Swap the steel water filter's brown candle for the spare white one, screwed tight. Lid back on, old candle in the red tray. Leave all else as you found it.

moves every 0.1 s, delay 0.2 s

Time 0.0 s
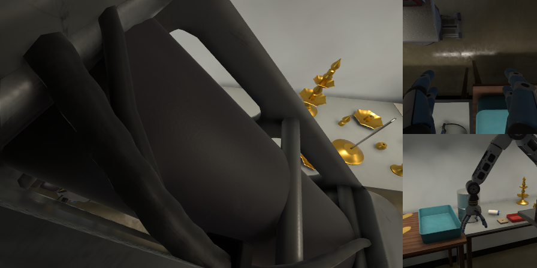C555 R422634283500600500401500514126t518426647i518574647m482574647r482426647e477496265

hold
B500505500
B500517500
B500533501
B501546501
B501552501
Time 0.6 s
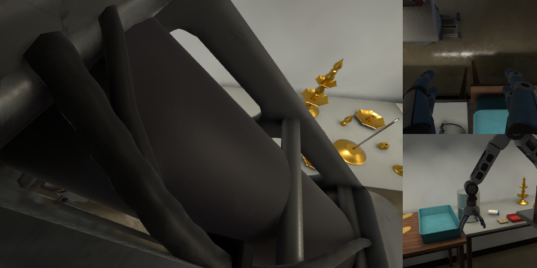C555 R422634283500600500401500514126t518426647i518574647m482574647r482426647e477496265

B500551501
B500542501
B501528501
B501511500
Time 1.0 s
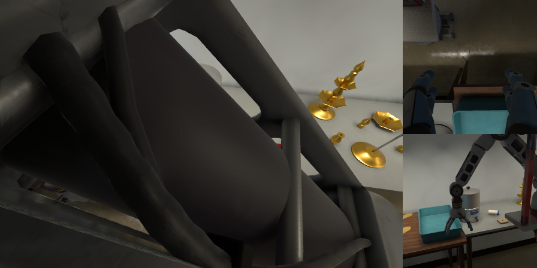C555 R422634283501600500401501514126t518426647i518574647m482574647r482426647e479496265

hold
hold
hold
hold
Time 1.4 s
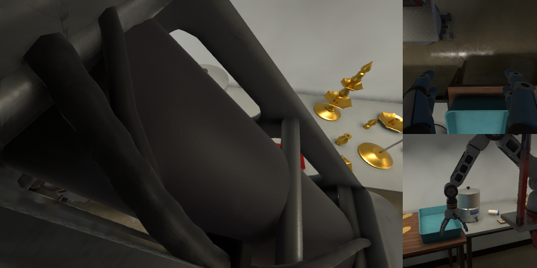C555 R422634283500600500401500514126t518426647i518574647m482574647r482426647e477496265

hold
R488500504t500502500i500499500m500499500r500501500
R478499510500502500500t500505500i500495500m500495500r500505500
R480493522501509502500t500508500i500492500m500492500r500508500
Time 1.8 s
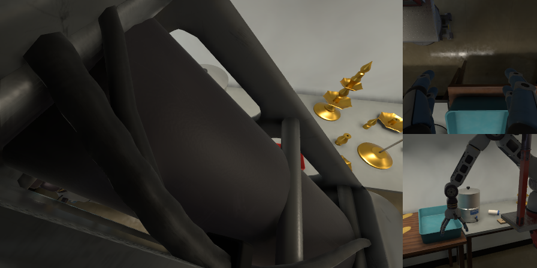C555 R418634284500600500401501514126t518427647i518573647m482573647r482427647e476497266

R491485534501518505500t500510500i500490500m500490500r500510500
R506480543501526506500t500510500i500489500m500489500r500511500
R520477547501530505500t500508500i500489500m500489500r500511500
R528475547501530505500t500506500i500489500m500489500r500511500
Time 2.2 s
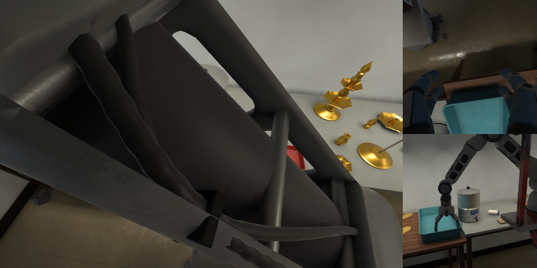C555 R416628297495600501408495538108t518438647i518562647m482562647r482438647e479496271

R531476546501530505500t500505500i500489500m500489500r500511500
R532478546501531505500t500506500i500489500m500489500r500511500
R534479545501531505500t500507500i500489500m500489500r500511500
R535479544501530505500t500508500i500489500m500489500r500511500
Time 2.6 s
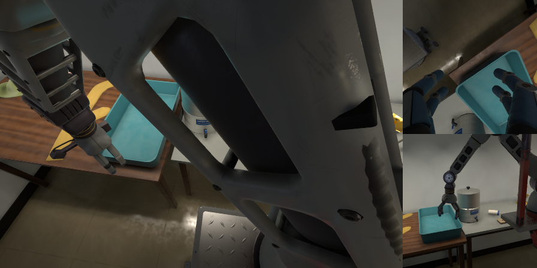C555 R430617320489599507439488579085t518447647i518548647m482548647r482452647e492488278

R536479544501530505500t500508500i500489500m500489500r500511500
R537481543501531506500t500508500i500488500m500488500r500512500
R537481542501531506500t500509500i500495500m500495500r500505500
R538481542501530507500t500508500i500495500m500495500r500505500
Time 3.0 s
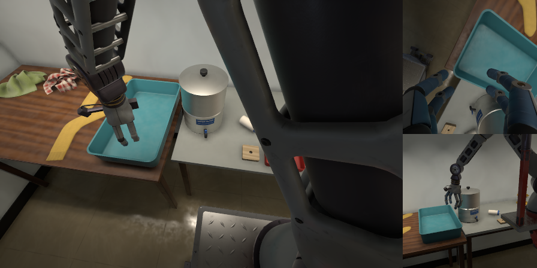C555 R446608339484598514482483597062t518456647i518535647m482535647r482465647e505482283

R539482542501530507500t500509500i500497500m500497500r500503500
R540483541502530508500t500505500
R541484540502530508500t500505500
R542484540502530508500t500503499i500495499m500495499r500505499
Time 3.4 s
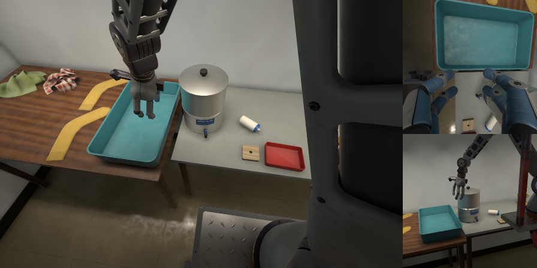C555 R461601355482596522523483596050t518465647i518532647m482532647r482468647e516478285

R542485540503530509500t500508498i500488497m500488497r500512497
R542485539504529510500t500501500i500499500m500499500r500501500
R543486538504528510500t500501500i500503500m500503500r500497500
R544486537504528510500t500498501
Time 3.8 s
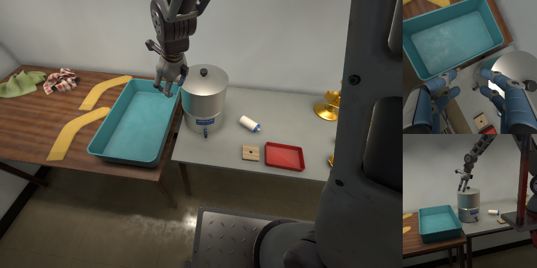C555 R481593375481592535569487572039t518470646i518525646m482525646r482475646e526476287

R543487536504527510500
R539489532505524510500
R534491528505520508500
R525493520503514506500
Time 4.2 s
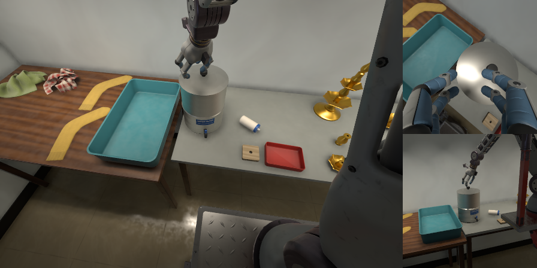C555 R497589388483587546590495543045t518469647i518530646m482530646r482470646e533475289

R516496512502509504500
R509497507502505502500
R505498504501503501500
R503499502
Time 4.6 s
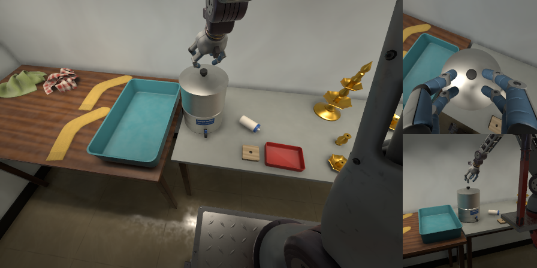C555 R505586395484584552596500529045t518469647i518530646m482530646r482470646e536475290

hold
hold
hold
R498509504
R496517509
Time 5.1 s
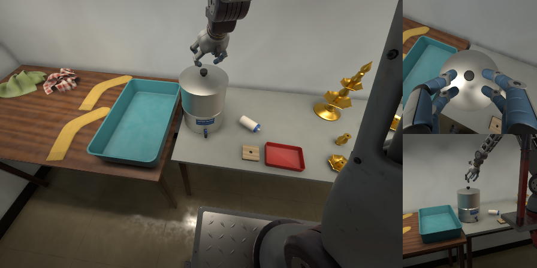C555 R506586395485584552596500528045t518469647i518530646m482530646r482470646e536475290

R496521511
R496520510
R495521511
R495520510
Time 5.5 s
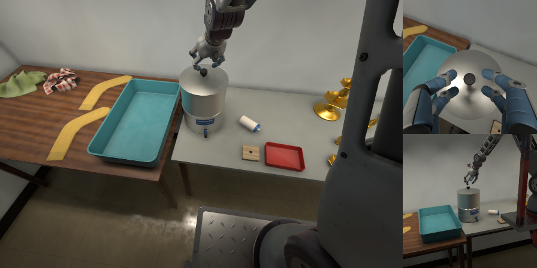C555 R504595400485584552596500528045t518469647i518530646m482530646r482470646e534480297

R497517508
R498512506
R498508504
R499505503
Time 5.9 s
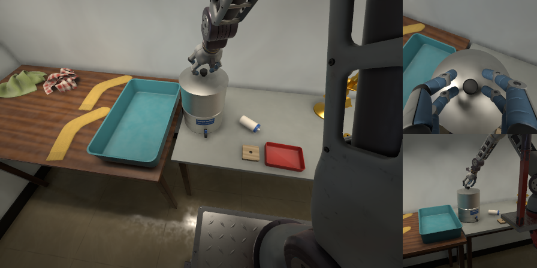C555 R503602403485584552596500528045t518469647i518530646m482530646r482470646e532484303

hold
hold
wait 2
Rm500491500r500509500
Rm500489501r500511501
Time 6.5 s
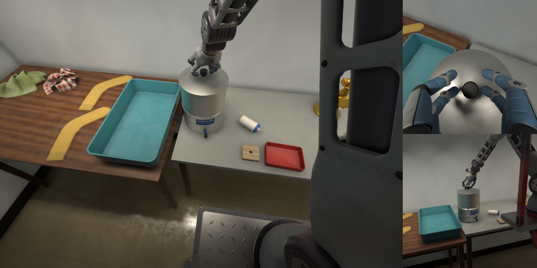C555 R503603404485584552596500528045t518469647i518530646m482530646r482470646e532485304

Rm500489501r500511501
Rm500488500r500512500
Rm500487499r500513499
Rm500486497r500515497
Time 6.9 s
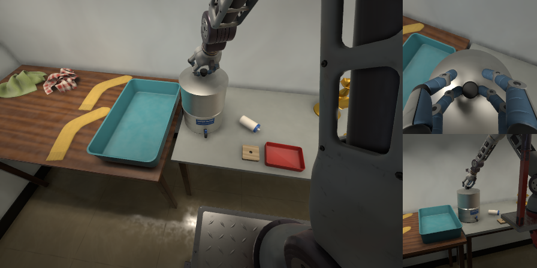C555 R503603404485584552596500528045t518469647i518530646m482522648r482478648e532485304

Rm500486497
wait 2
R499489501
R501476502
R509467503501501500500
R520467506500503500500
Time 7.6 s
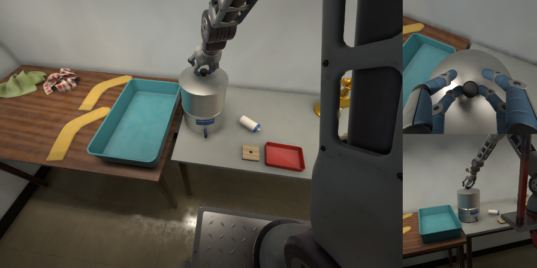C555 R503598404485584552596500528045t518469647i518530646m482522649r482479649e532483302

R536476509500506500500
R549489511500509500500
R556497512500510500500
R556499513500510500500
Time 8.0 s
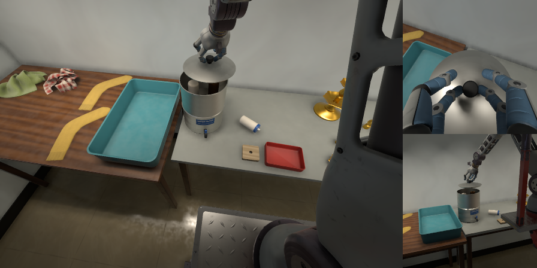C555 R514588407488584553598500521045t518469647i518530646m482522649r482479649e539480298

R557500513500510499500
R557500513500510499500
R557499512500510500500
R557500512500510500500
